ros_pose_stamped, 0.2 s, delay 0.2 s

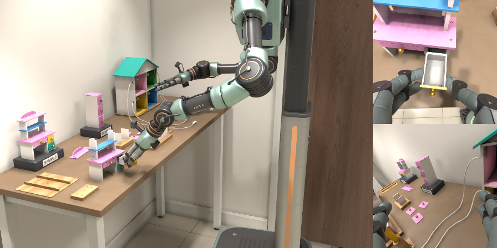R 528 -169 176, 73 64 -26, 57 -77 -28, 126, tips 0 -75 146, 12 74 147, -12 74 147. L 433 450 58, 59 -12 -80, -19 -98 0, 30, tips 0 22 145, 12 -23 147, -12 -27 146. Base. Camera -157 1837 682, 26 -91 -31, -96 -27 -1
right_pose: {position: {x: 0.5282, y: -0.1690, z: 0.1765}, orientation: {x: -0.776, y: -0.168, z: -0.531, w: 0.296}}
right_gripper: {position: 0.1261}
right_thumb: {thumb_x: 0.0000, thumb_y: -0.0749, thumb_z: 0.1456}
right_index: {index_x: 0.0115, index_y: 0.0736, index_z: 0.1467}
right_middle: {middle_x: -0.0115, middle_y: 0.0736, middle_z: 0.1467}
left_pose: {position: {x: 0.4329, y: 0.4502, z: 0.0580}, orientation: {x: 0.944, y: -0.090, z: 0.316, w: 0.031}}
left_gripper: {position: 0.0301}
left_thumb: {thumb_x: 0.0000, thumb_y: 0.0219, thumb_z: 0.1452}
left_index: {index_x: 0.0115, index_y: -0.0232, index_z: 0.1468}
left_middle: {middle_x: -0.0115, middle_y: -0.0275, middle_z: 0.1464}
base: {forward: 0.0000, left: 0.0000, turn_left: 0.000}

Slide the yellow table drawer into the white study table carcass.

right_pose: {position: {x: 0.5282, y: -0.1689, z: 0.1764}, orientation: {x: -0.776, y: -0.168, z: -0.531, w: 0.296}}
left_pose: {position: {x: 0.4429, y: 0.4487, z: 0.0603}, orientation: {x: 0.946, y: -0.091, z: 0.310, w: 0.029}}
left_gripper: {position: 0.0147}
left_thumb: {thumb_x: 0.0000, thumb_y: 0.0145, thumb_z: 0.1428}
left_index: {index_x: 0.0115, index_y: -0.0134, index_z: 0.1440}
left_middle: {middle_x: -0.0115, middle_y: -0.0250, middle_z: 0.1457}
